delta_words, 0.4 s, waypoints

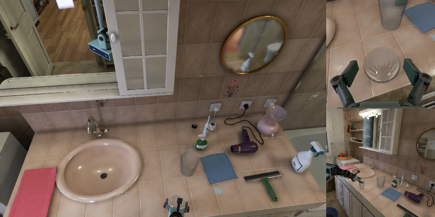R 94 1181 403, 10 59 80, 99 4 -15, 96. Base. Camera 2132, 1 73 69, 100 -2 0

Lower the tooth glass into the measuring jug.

R right 7 up 41 near 12 tipnear 20 cw 11 tipleft 4 close 11 B500500500
